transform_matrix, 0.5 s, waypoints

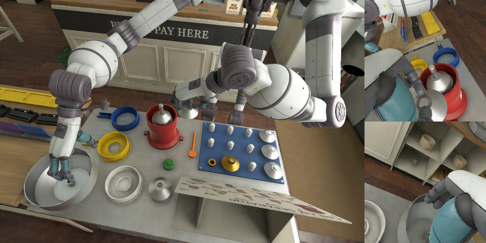R 875 -382 157, 0 0 -100, 100 3 0, 107, tips 21 -6 153, 30 121 154, 6 121 155. L 580 -110 243, -16 -5 -98, -33 94 1, 12, tips 24 -35 133, 26 -79 136, 9 -55 84. Camera 1017 26 712, -60 -22 -77, -37 93 3
right matrix: -0.031 1.000 0.000 0.875 1.000 0.031 -0.003 -0.382 -0.003 0.000 -1.000 0.157; gripper: 0.107; thumb: 0.021 -0.006 0.153; index: 0.030 0.121 0.154; middle: 0.006 0.121 0.155
left matrix: -0.929 -0.332 -0.165 0.580 -0.328 0.943 -0.052 -0.110 0.173 0.006 -0.985 0.243; gripper: 0.012; thumb: 0.024 -0.035 0.133; index: 0.026 -0.079 0.136; middle: 0.009 -0.055 0.084

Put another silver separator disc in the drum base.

right matrix: -0.031 1.000 0.000 0.875 1.000 0.031 -0.002 -0.382 -0.002 0.000 -1.000 0.157
left matrix: -0.929 -0.332 -0.166 0.578 -0.328 0.943 -0.050 -0.218 0.174 0.008 -0.985 0.241; gripper: 0.000; thumb: 0.025 -0.039 0.131; index: 0.027 -0.075 0.134; middle: 0.009 -0.056 0.080
